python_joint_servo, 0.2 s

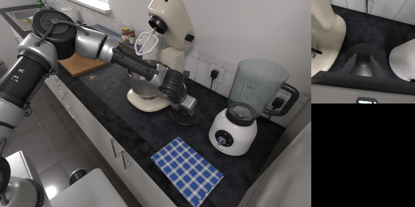R joints -38 66 -62 97 -78 -47 105, 687 -10 970, 53 6 -85, 10 -99 0, 50. Torso joints 291. Camera 183 -325 1521, 52 54 -66, 73 -68 1
arm.servo_j([-0.666, 1.148, -1.084, 1.698, -1.357, -0.816, 1.841])
arm.gripper.move(0.050)
torso.move(0.291)

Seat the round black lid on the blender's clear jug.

arm.servo_j([-0.691, 1.087, -1.147, 1.701, -1.455, -0.854, 1.911])
arm.gripper.move(0.040)
